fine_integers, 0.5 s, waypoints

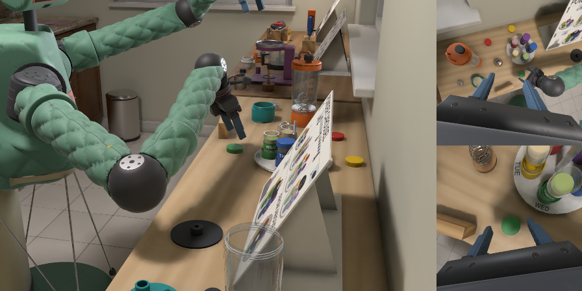R 637 -280 65, 37 8 -93, 22 -97 0, 73. L 712 -171 404, 25 -33 -91, -80 -61 0, 61. Camera 306 -1674 575, 18 91 -36, 98 -20 0
63667,-27959,6456,-30263,-3418,-5937,7313,71181,-17065,40438,25997,-12885,5560,6073

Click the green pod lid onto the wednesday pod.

63327,-28058,2346,-30175,-3378,-5949,7313,71175,-17007,40443,25992,-12883,5563,6073
